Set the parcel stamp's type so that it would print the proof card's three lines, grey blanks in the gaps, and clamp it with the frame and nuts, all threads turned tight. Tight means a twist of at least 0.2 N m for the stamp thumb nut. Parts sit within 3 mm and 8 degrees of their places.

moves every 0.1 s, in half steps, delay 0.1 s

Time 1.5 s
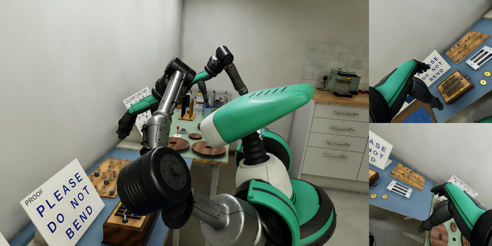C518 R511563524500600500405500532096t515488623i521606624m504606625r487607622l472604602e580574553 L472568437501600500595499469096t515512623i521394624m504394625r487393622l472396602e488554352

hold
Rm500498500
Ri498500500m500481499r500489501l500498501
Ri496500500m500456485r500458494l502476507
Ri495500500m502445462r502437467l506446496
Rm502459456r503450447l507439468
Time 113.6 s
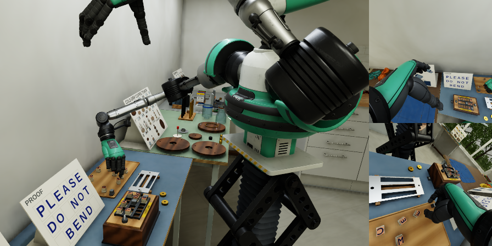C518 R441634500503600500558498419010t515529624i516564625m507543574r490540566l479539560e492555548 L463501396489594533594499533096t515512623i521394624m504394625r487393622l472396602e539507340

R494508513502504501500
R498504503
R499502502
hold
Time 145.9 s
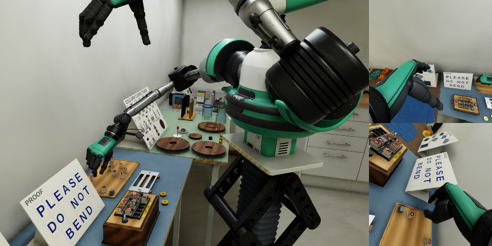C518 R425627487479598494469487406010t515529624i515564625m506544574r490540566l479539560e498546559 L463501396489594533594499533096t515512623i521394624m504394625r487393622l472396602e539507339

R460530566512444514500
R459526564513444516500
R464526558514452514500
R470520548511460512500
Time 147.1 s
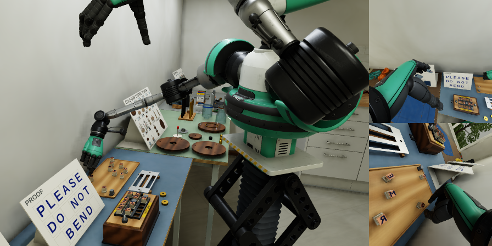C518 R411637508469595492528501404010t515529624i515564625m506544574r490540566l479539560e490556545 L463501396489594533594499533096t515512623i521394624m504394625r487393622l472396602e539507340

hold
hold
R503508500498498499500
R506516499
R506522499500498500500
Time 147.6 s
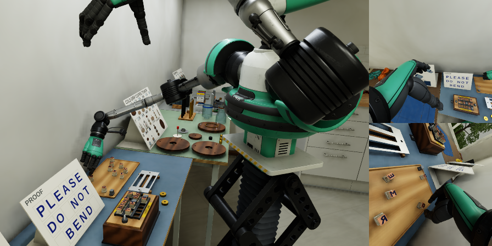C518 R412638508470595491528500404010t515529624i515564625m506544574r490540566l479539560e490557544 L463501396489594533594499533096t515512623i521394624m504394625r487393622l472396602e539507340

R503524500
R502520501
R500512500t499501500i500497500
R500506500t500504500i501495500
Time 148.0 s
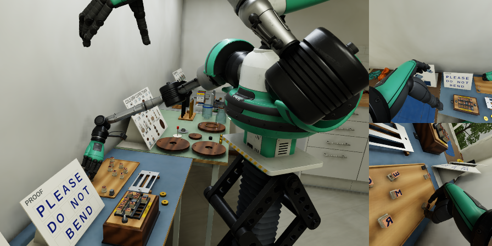C518 R412642508470595491529500404010t515529624i515564625m506544574r490540566l479539560e490558542 L463501396489594533594499533096t515512623i521394624m504394625r487393622l472396602e539507340

hold
Ri501495500
Ri500495500
Rt500502500i500497499
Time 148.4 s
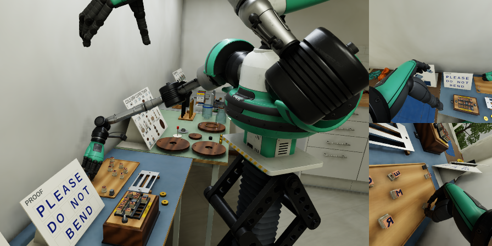C518 R412643508470595491529500404005t515531624i516559626m506544574r490540566l479539560e489559542 L463501396489594533594499533096t515512623i521394624m504394625r487393622l472396602e539507340

R500500500t501507498i501493497m500500498r500500498l500500498
Rt501511497i502491496m500500497r500500497
R500498500m500500497l501500497
R500484500t501511497i502490497m500500497r500500497
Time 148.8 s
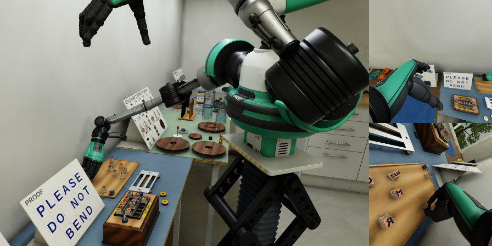C518 R412643508470595491529500404004t515532624i516558625m506544572r490540564l479539558e489559542 L463501396489594533594499533096t515512623i521394624m504394625r487393622l472396602e539507340

R501468498i501490497m500500497r500500497l501501497
R507450491496512499500m500500497r500500497
R517438478492528497500m500500497r500500497l500500498e530462565
R532444457491544493500m500500497r500500497l500500498
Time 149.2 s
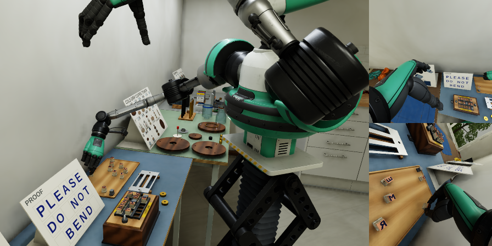C518 R413635506470595492523499403004t515533624i516558625m506544568r490540561l479540555e492556547 L463501396490594533594499533096t515512623i521394624m504394625r487393622l472396602e539507340

R547456438488554493500
R550468435488552493500m500500497r500501498l500501498
R544474438489546494500
R538478443491542495500
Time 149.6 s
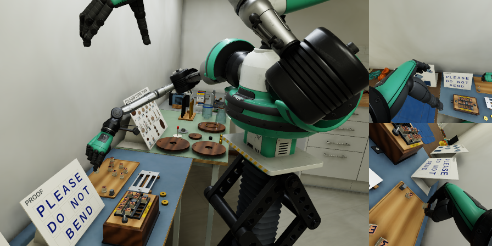C518 R422627495472596497485492401004t515533624i516558625m507544565r490541558l479540552e499547560 L463501396490594533594499533096t515512623i521394624m504394625r487393622l472396602e539507340

R535480449490536497500m500501498r499501499l500501499
R532482457490532497500
R532484459491530495500e513510506
R533482455492532497500r500501499e520532501
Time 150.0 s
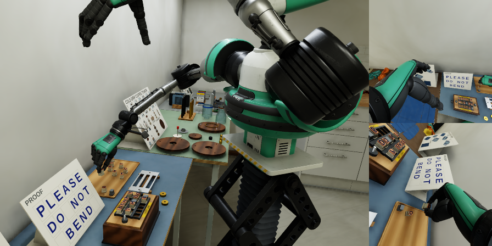C518 R429623484473596498460487409004t515533624i516558625m507545563r490542557l478541551e501542563 L463501396490594533594499533096t515512623i521394624m504394625r487393622l472396602e539507340

R538482449492540497500e524548496
R541478446492548497500
R545478436492554497500
R549478429491558498500
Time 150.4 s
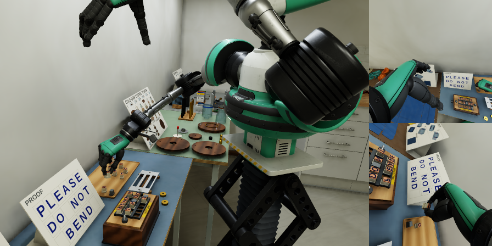C518 R440618471476597502430484430004t515533624i516558625m507545563r490542556l478541551e507555560 L463501396490594533594499533096t515512623i521394624m504394625r487393622l472396602e539507340

R553486424492562501500
R557492422493562499500
R558496421493562499500
R556500420493560499500e522588367
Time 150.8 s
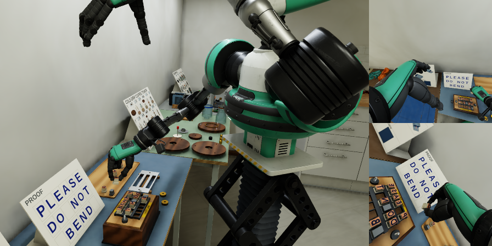C518 R450615457477597505409480465004t515533624i516558625m507545563r490542556l478541551e510573547 L463501396490594533594499533096t515512623i521394624m504394625r487393622l472396602e539507340

R555502421494558501500e520568365
R551502426496554502500e521550368
R545506436496544502500e521532387
R537508450499534502500e519518412
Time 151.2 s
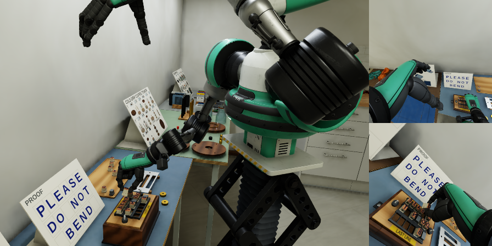C518 R461615441479597510403478506004t515533624i516558625m507545563r490542556l478541551e516589520 L463501396490594533594499533096t515512623i521394624m504394625r487393622l472396602e539507340

R522512469500522500500e507506447
R510514485500510500500e495500478
R504510495e494498495
R501504498500500500500
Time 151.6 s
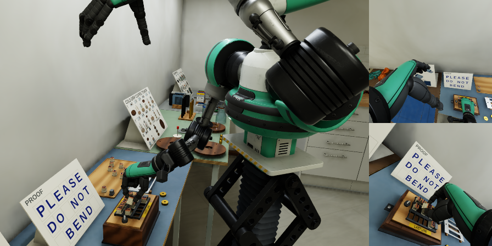C518 R465618435479597512405477520004t515533624i516558625m507545563r490542556l478541551e517591507 L463501396489594533594499533096t515512623i521394624m504394625r487393622l472396602e539507340

R500502500
hold
hold
hold
hold
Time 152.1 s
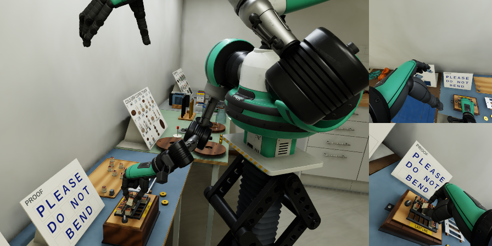C518 R465618435479597512405477520004t515533624i516558625m507545563r490542556l478541551e517591507 L463501396489594533594499533096t515512623i521394624m504394625r487393622l472396602e539507340

R500506500
R500514500
R501518498
R500518497
R498514499
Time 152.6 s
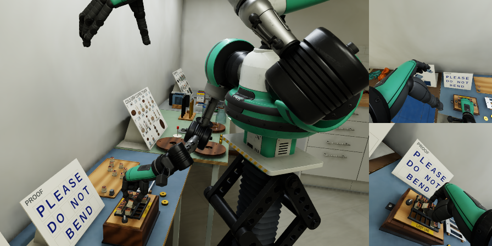C518 R465621435479597512405477520004t515533624i516558625m507545563r490542556l478541551e518591507 L463501396489594533594499533096t515512623i521394624m504394625r487393622l472396602e539507340

R500510500
R505506504
R506502505501502498500
R502502501509502492500
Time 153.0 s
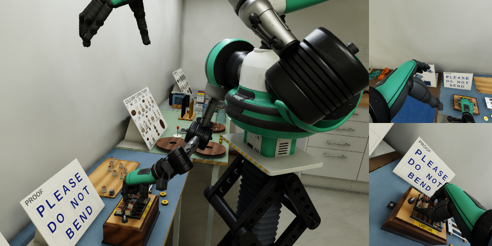C518 R466623436480597512405477520004t515533624i516558625m507545563r490542556l478541551e519591508 L463501396489594533594499533096t515512623i521394624m504394625r487393622l472396602e539507340

R497502495521500483500
R492504491523500480500
R492506491519500479500
R495506493514500486500
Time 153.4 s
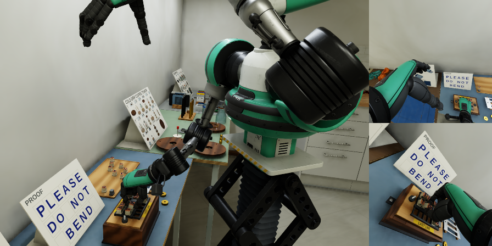C518 R465624435489597523403484519004t516533624i516558625m507545563r490542556l478541551e516590501 L463501396489594533594499533096t515512623i521394624m504394625r487393622l472396602e539507340

R498504496509500495500
R500502497506500499500
hold
hold
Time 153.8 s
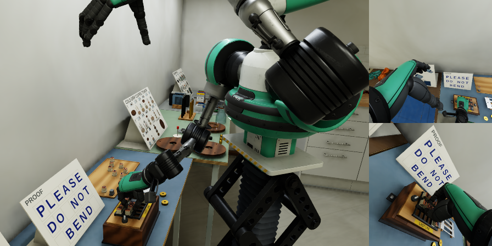C518 R465625434495595531402489518004t515533624i516558625m507545563r490542556l478541551e515589497 L463501396489594533594499533096t515512623i521394624m504394625r487393622l472396602e539507340

hold
Rt500506499i501495499
Rt501500500i500499500
Rt500499500i500501500
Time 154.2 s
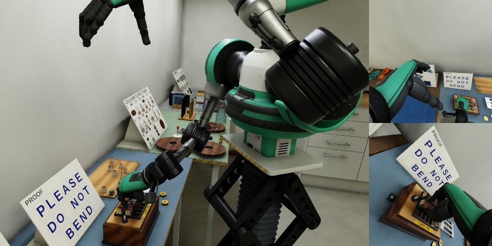C518 R465625434495595531402489518004t515533624i516558625m507545563r490542556l478541551e515589496 L463501396489594533594499533096t515512623i521394624m504394625r487393622l472396602e539507340

Rt500498500i500501500
Rt500498500i500502500
Rt500497500i500502500
Rt500498500
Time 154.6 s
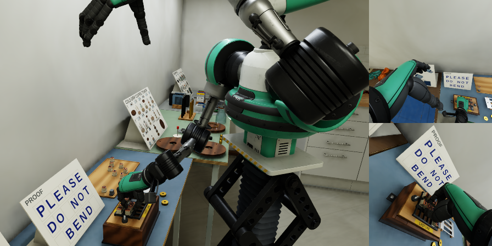C518 R465625434495595531402489518007t515531624i516560626m507545563r490542556l478541551e515589496 L463501396489594533594499533096t515512623i521394624m504394625r487393622l472396602e539507340

Rt500501500i499503500
hold
Rt500501500i499503500
Ri499503500
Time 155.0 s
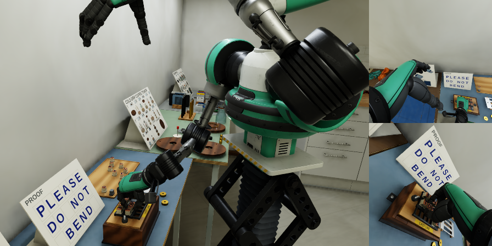C518 R465625434495595531402489518008t515530624i515561625m507545563r490542556l478541551e515589496 L463501396489594533594499533096t515512623i521394624m504394625r487393622l472396602e539507340

R502500501
hold
R503500500i499503500
R503498500
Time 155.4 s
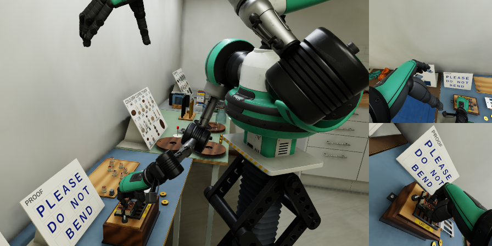C518 R465625434495595531402489518009t515530624i515562625m507545563r490542556l478541551e515589497 L463501396489594533594499533096t515512623i521394624m504394625r487393622l472396602e539507340

hold
R500490500
R500478500
R497468513498492499500m500500502r500499502l500499501
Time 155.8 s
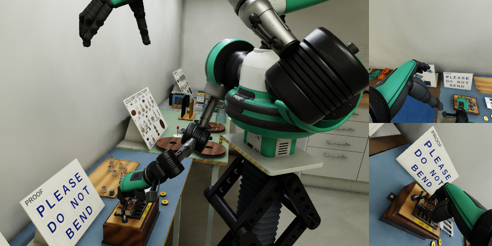C518 R465622434495595531402489518010t515530624i515564625m507545563r490542556l478541551e515589496 L463501396489594533594499533096t515512623i521394624m504394625r487393622l472396602e539507340

R490466535498480493500m500497504r500497503l501497503e483498553
R481476562496464486500t500499500m500500505r500499506l500498505e482494593
R474488581494450482500m500498505r500499504l500499503e489486627
R471494594492442484500m500500507r500500503l500500502e495472647
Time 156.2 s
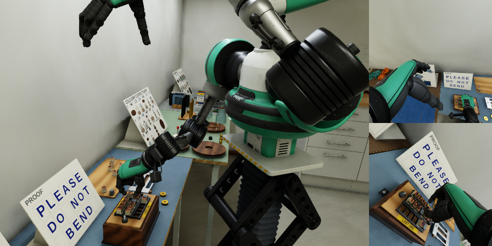C518 R462618446497596527400498493010t515530624i515565625m507544568r490540562l478539555e512588515 L463501396489594533594499533096t515512623i521394624m504394625r487393622l472396602e539507339

R470496599492440484500r500500502l501500502e500454654
R471498597492440484500m499501504r500500502e503434651
R472500596491440485500r500500502e503412643
R472506596491440485500r500500502l500500502
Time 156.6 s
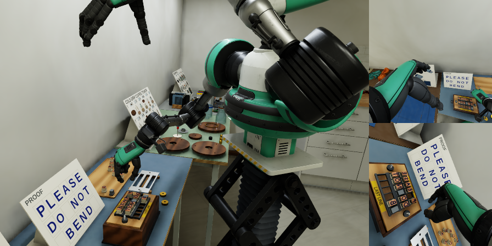C518 R456618464497598521411507455010t515529624i515565625m506543573r490540564l479539557e512579539 L463501396489594533594499533096t515512623i521394624m504394625r487393622l472396602e539507340

R470512596490440487500m500500501r500500502
R469520593490440487500
R471528592490442490500l500500501
R470534589489444491500
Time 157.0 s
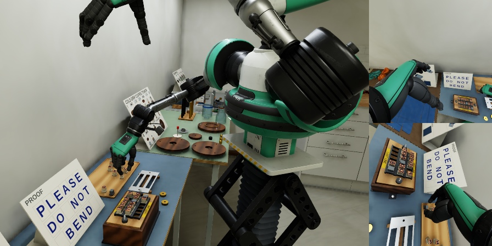C518 R451621484499599514442511420010t515529624i515565625m506543574r490540566l478539559e512556563 L463501396489594533594499533096t515512623i521394624m504394625r487393622l472396602e539507339

R469538588491444493500
R470540583492444494500
R473542578492444494500
R477540574491446495500
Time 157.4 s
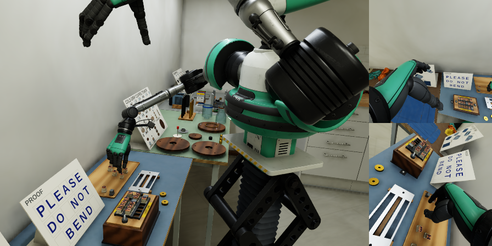C518 R445629502501600507480507402010t515529624i515565625m506543574r490540566l478539559e510548566 L463501396489594533594499533096t515512623i521394624m504394625r487393622l472396602e539507340

R481532562490454497500
R487524546494464498500
R492516529498478499500
R496510518500490500500
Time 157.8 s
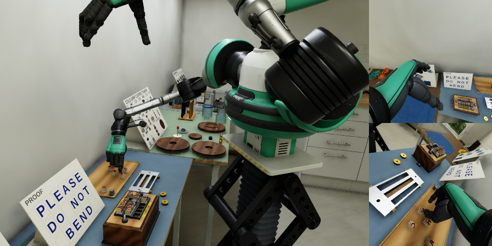C518 R441636514502600501511501401010t515529624i515565625m506543574r490540566l478539560e507556560 L463501396489594533594499533096t515512623i521394624m504394625r487393622l472396602e539507340

R498504512500496500500
R499502504
hold
hold
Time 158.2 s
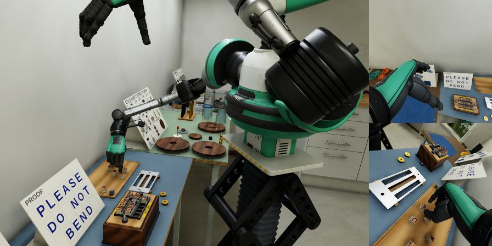C518 R440637516503600501514500401010t515529624i515565625m506543574r490540566l478539560e506558559 L463501396489594533594499533096t515512623i521394624m504394625r487393622l472396602e539507340

hold
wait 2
R503508500
R507516498
R505522497
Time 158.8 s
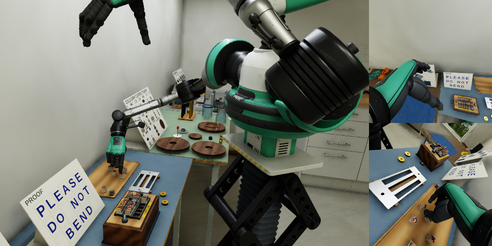C518 R441638516503600501513501401010t515529624i515565625m506543574r490540566l478539560e506558559 L463501396489594533594499533096t515512623i521394624m504394625r487393622l472396602e539507340

R501522498
R500518500
R500514500t500502500i500498500
Rt500504500i501496500
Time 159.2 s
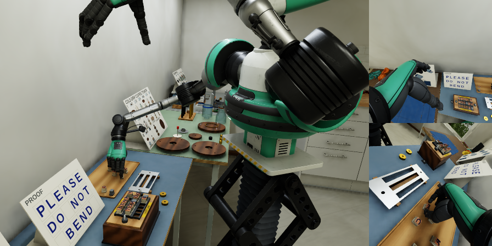C518 R441643515503600501513501401009t515530624i515564625m506543574r490540566l478539560e506561557 L463501396489594533594499533096t515512623i521394624m504394625r487393622l472396602e539507340

Rt500504500
Rt499504500i500496500
Rt500504500i500496500
Rt500501500i500499500
